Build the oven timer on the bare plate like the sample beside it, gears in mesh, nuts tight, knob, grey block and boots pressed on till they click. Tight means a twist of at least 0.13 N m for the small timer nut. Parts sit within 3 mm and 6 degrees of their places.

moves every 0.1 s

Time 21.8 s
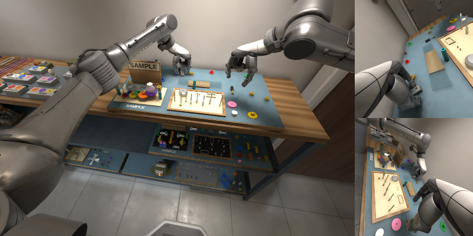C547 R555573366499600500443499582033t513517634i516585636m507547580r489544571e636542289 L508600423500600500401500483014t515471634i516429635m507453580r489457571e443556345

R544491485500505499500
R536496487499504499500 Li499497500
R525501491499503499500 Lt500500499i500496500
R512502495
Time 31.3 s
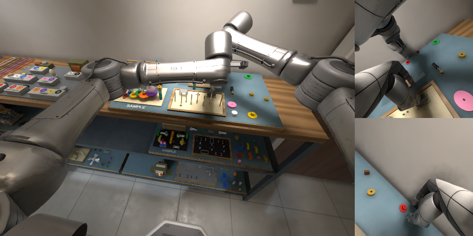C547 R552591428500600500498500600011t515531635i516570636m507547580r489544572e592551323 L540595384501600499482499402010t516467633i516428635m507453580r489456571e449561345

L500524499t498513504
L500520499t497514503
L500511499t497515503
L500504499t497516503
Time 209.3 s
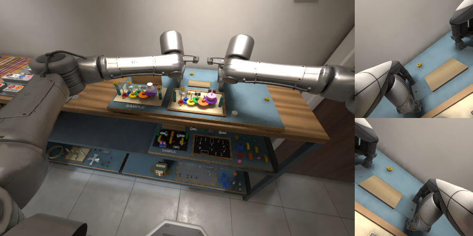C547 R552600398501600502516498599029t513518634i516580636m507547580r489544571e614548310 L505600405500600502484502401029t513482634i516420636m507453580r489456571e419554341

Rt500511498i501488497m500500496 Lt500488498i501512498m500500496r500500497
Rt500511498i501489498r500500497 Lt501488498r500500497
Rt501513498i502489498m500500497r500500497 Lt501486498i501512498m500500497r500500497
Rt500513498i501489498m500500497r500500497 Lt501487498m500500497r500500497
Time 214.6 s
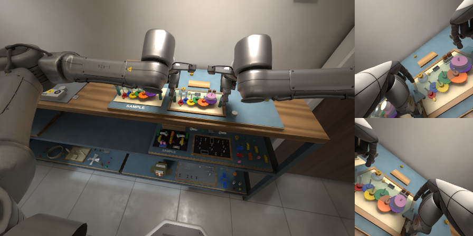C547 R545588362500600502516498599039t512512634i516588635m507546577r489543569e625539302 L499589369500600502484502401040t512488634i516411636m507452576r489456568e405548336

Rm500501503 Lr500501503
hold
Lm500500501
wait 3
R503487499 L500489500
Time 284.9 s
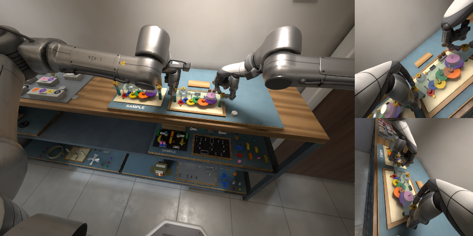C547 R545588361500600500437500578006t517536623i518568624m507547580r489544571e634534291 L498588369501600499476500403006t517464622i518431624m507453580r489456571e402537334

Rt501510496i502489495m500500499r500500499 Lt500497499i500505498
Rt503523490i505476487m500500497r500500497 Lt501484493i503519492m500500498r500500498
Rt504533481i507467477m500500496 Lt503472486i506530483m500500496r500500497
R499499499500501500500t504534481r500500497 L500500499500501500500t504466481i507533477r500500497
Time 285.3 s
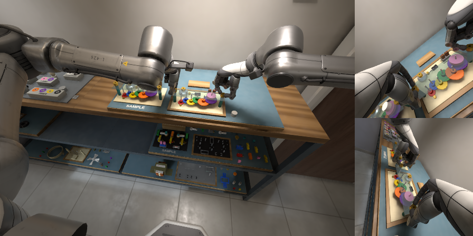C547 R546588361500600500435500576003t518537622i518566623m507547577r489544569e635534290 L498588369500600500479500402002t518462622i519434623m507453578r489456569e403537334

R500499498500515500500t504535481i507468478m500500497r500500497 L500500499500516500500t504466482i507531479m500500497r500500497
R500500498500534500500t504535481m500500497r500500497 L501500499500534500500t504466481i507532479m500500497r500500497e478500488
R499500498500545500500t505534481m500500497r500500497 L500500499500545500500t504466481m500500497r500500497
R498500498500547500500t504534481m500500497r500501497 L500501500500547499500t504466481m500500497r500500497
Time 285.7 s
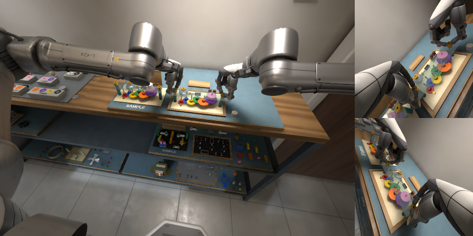C547 R546587361500600500462500592002t518538622i519566623m507547574r489544566e633535293 L499587369499600500450499413002t518461622i518434623m507453574r489456566e396536330

R499500499500533500500t504534480m500500497r500501497 L500501500500533499500t504467480m500500497r500499497
Rt504534480m500500497r500501497 L501501499500515499500t504466480m500500497r500499497
R500501499500504499500t504534480m500500497 Lt504466480m500500497r500499497
Rt504534480m500501498r500501498 Lt504466480m500499497
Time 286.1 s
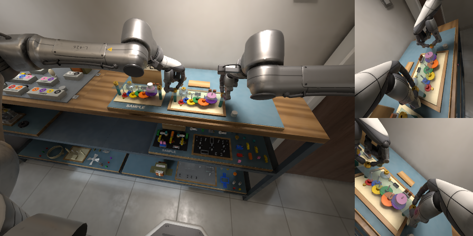C547 R546587361500600500498500600002t518538623i520566623m507547570r489545561e629536298 L499587369500600500421500438002t518461622i518434623m507453570r489455562e393535328

Rt505534480m500501498 Lt504466480r500499499
Rt505534480m500501499r499502499 Lt504466480r499498499
Rt505534480 Lt504466480
Rt505534480 Lt504466480
Rt505534480 Lt504466480
Rt505534480 Lt504466480
Rt505534479 Lt504466480
Rt505534479 Lt504466480
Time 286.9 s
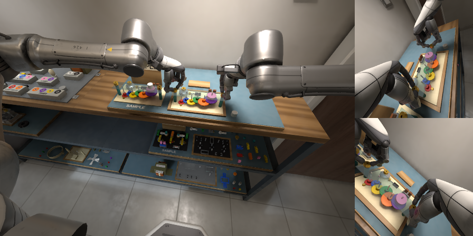C547 R546587361500600500499500600003t518538623i519566623m507548568r488547560e628536298 L499587369500600500421500438002t518461622i518434623m507452568r488453560e393535328

Rt505534479 Lt504466480
Rt505534480 Lt504466480
Rt505534480 Lt504466480
Rt505534479 Lt504466480
Rt505534479 Lt504466480
Rt505534479 Lt504466480
Rt505534479 Lt504466480
Rt505534479 Lt504466480
Rt505534479 Lt504466480
Rt505534479 Lt504466480
Rt505534479i506468478 Lt504466480
Rt505534479 Lt504466480
Rt505534479 Lt504466480
Rt505534479 Lt504466480
Rt505534479i506468479 Lt504466480
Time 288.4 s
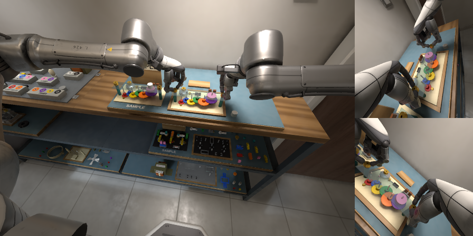C547 R546587361500600500499500600003t518538623i519566623m507548568r488547560e628536298 L499587369500600500421500438002t518461622i518434623m507452568r488453560e393535328

Rt506534479 Lt504466480
Rt506534479 Lt504466480
Rt506534479 Lt504466480
Rt506534479 Lt504466480
Rt506534479 Lt504466480
Rt506534479 Lt504466480
Rt506534479 Lt504466480
Rt506534479 Lt504466480
Rt506534479 Lt504466480
Rt506534479 Lt504466480
Rt506534479 Lt504466480
Rt506534479 Lt504466480
Rt506534479 Lt504466480
Rt506534479 Lt504466480
Rt505529484i505473484 Lt503472485i506527484
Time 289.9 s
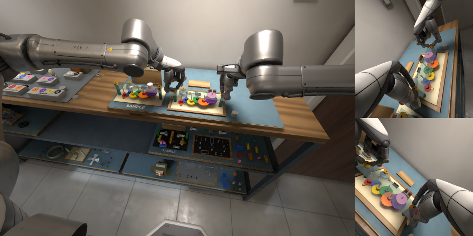C547 R546587361500600500499500600003t518538623i519566623m507548568r488547560e628536298 L499587369500600500421500438002t518461622i518434623m507452568r488453560e393535328

Rt502512495i502489495 Lt501489495i502511495
Rt500499500i500501500 Lt500501500i500500501
Li500499500
Rt500499500i499502500 Li500498500
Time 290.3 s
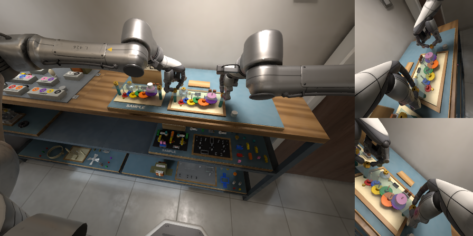C547 R546587361500600500499500600004t517537623i519567623m507548568r488547560e628536298 L499587369500600500421500439005t517463622i518433623m507452568r488453560e393535328

Rt500499500 Lt500501500
Rt500498500i500503500 Lt500502500i500497500
Rt499494499i499505500m500499503r500499503 Lt499503500i499496500
Rt499494499i499505500m500499507r501497506 Lt499503500i499496500
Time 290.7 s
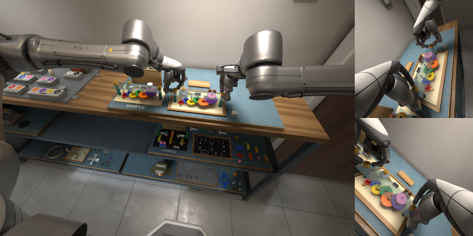C547 R546587361500600500499500600009t517534622i519570623m507548568r488547561e628536298 L499588369500600500421500439009t517466622i518430623m507452568r488453560e393536328

Ri499502501m500498508r501497507 L500499499i500499500
Rt500499500i500499500m500500507r500498507 Lt500502500i500501501m500501503r500501503
Rt500501500i500498500m500500505r500499505 Lm500501506r501503506
Ri500498500 Lm500500506r501503507
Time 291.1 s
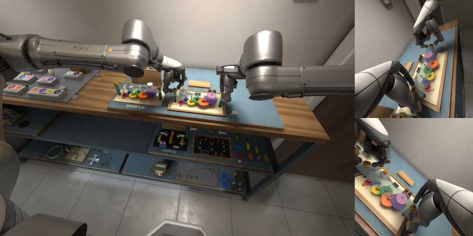C547 R546587361500600500499500600013t516530622i518571623m507547578r489543569e628536298 L499588369500600500421500439011t517468622i518429624m507453571r489454563e393535328

Rm500500502r500500502 Lm500500507r500502507
R500499499500497500500 L500499499501498500500m500500506r500501505
R500500499500482500500 L500499499500483500500
R500500499500465500500i500499500e516500483 L500500498500465500500t500498500i500502500m500500503r500500502
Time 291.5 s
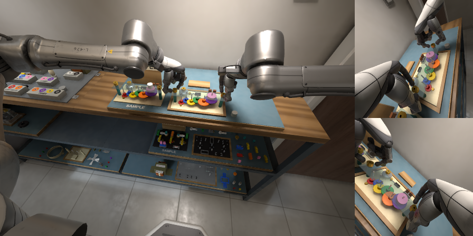C547 R546588361501600500489500599012t516531622i518570624m507547580r489543571e630536296 L499588369500600500427500432011t517469622i518429624m507453579r489457570e394536328

R501499499500455501500t501504500i501495500 L500500498500454500500t501495500i501505500
R502498500500454501500 L501499498501454500500t501495500i501505500e531500517
R501498500501469501500t500504500i500495500 L500498499501469501500t501494500i500503500
Rt501504501i499500500 L500499499501487501500t501495499i501505498
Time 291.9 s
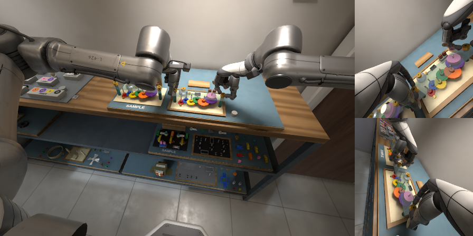C547 R546588361501600500436500577006t517534622i519567624m507547580r489543571e634534291 L498588369500600500476500403006t517465623i518433624m507453580r489457571e402536334

R499499499500498501500t500500501i500499499 L499499499t502481492i503518490m500500497r500500497
Rt501511496i503487493m500500499r500500499 Lt504469484i506529481
Rt502524489i505474485m500500497r500500497 Lt505465481i508532477m500500496r500500497
R500500499500501500500t504534481i507468478m500500496 L500499499500501500500t504465481m500500497r500500497
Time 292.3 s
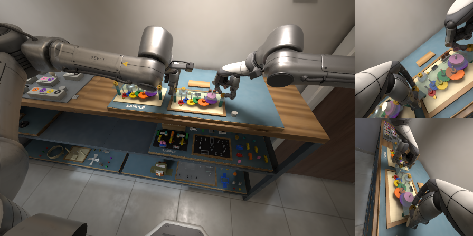C547 R546587361500600500435500576003t517536622i520564622m507547578r489543570e635534290 L498588369500600500479500402003t518463622i519435623m507453577r489457569e403536334

R500500499500511500500t504534482i506470479r500500497 L500499499500511500500t504465481i507532478m500500497r500500497
R500500498500523500500t504535481i506469478m500500497r500500497 L500499500500523500500t504466481m500500497r500500497
R500500498500530500500t504535481i506469479m500500497r500500497 L500499500500530500500t504466481m500500497r500499497
R499501498500530500500t504534481m500500497r500500497e491501511 L500499500500530500500t504466481m500500497r500499497
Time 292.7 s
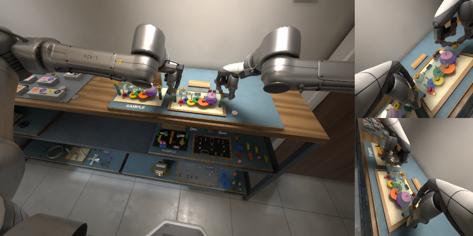C547 R546587361500600500458500591003t517537622i520564623m507547574r489544566e634535292 L498588369499600500453499412002t518462622i518434623m507453573r489456565e398537331

R500501498500520500500t504534480m500500497r500501497 L501499499500520499500t504466481m500500497r500499497
Rt504534481m500500497r500501497 L502500498500509499500t504467482i508533477m500500497r500499497
Rt504534481i506468478m500500497r500501497 Lt504467482m500500497
Rt504534481m500501497 Lt504468482m500499498r500499499
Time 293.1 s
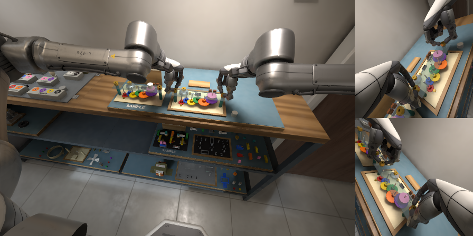C547 R546587361500600501473499596003t517537622i520565623m507547570r489545562e633534294 L498587369500600500438499421001t518461622i518434623m507453569r489455561e395536330

Rt504534481r500501498 Lt504467482m500499498r500499499
Rt503528486i504473483r500501499 Lt503473487i506528483m500499499
Rt501511496i501489495m500500501 Lt501489496i502512495m500501500
Rt500499500i500501500m500499501r500499501 Lt500501500i500500501m500501501r500501501
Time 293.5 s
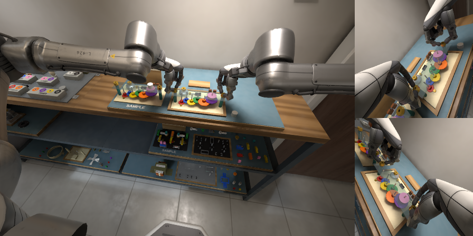C547 R546587361500600501473499596003t517536622i520564623m507548569r489546561e633534294 L498587369500600500438500421002t518462622i518434624m507452568r489454560e395536329

Li500499500
Rt500499500i500502500 Lt500501500i500499499
Rt500498500 L502500498i500500499
Rt500497500i500503500 Lt500502500i500498499
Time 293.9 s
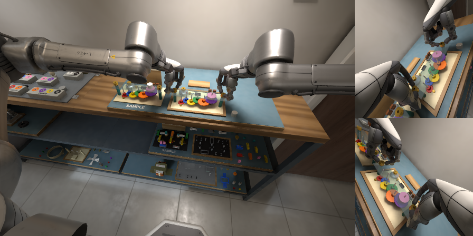C547 R546587361500600500474500597006t517535622i520567623m507547569r489545562e632534294 L499588369500600499438500422006t517464622i518432624m507453569r489455561e395536330

R500500499500501500500t499493500i499506500m500500503r500500503 Lt499507500i499495500m500500503r500501502
Ri498507500m500500506r500499506 Lt499508500i500494500m500500506r500501506
Rt499497500i498504500m500500507r500499506 Lt499506500i500497500m500501508r500501506
Ri499500500m500500507r500499506 Lt500502500i500501500m499500507r500501506
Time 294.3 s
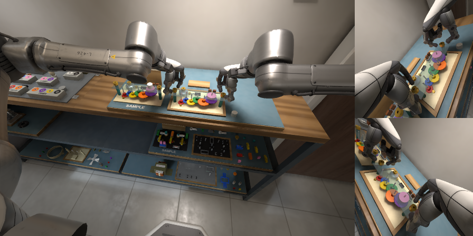C547 R546587361500600500475500597015t516529622i518574623m507547576r489543568e632535294 L499588369500600500438500422015t516472622i518427623m507453576r489456567e395536330

Rr500500504 Li500501500m499500505r500500505
R500498499 L499498499t500499500r500500503
R502488497500499500500m500500501 L497489499500499500500m500500502r500500502
R505478495 L493477500500498500500
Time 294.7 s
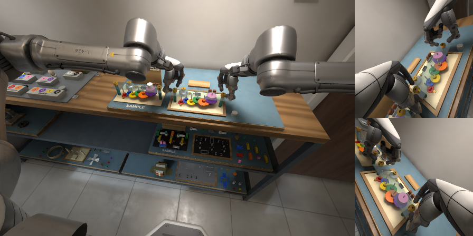C547 R546585360500600500474500597014t516529622i518572623m507547579r489544571e632534293 L498585369500600500439500421015t516471622i518427624m506453580r489457571e395535329

R510483491500498499500 L482469503500495500500e491480490
R513496488500498500500 L470467505500491500500t500502500i500499500e484478484
R510502491500498500500 L462470507500489500500t499505500i499495500e479482480
L457474509500488500500t499509500i499492500e477484477
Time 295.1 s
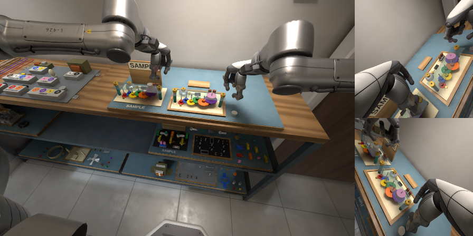C547 R551583358500600500472500596014t516529622i518572623m507547580r489544571e636531288 L485572372500600500449500414019t516474622i517424624m507453580r489457571e388527323

L455479510500487500500t498509501i498491501
L456481510500487501500i499494501
L464488507500489501500
L474494505500492501500
